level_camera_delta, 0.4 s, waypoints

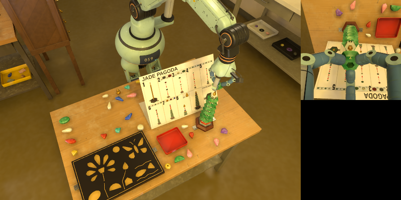R 279 710 617, 1 100 -1, -100 1 5, 22, tips 0 -19 132, 16 8 132, -18 9 132. Base. Camera 1029, -1 79 61, 100 2 0

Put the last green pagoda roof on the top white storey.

R500529500500500500485t500503498i496498498m504498498 B500500500
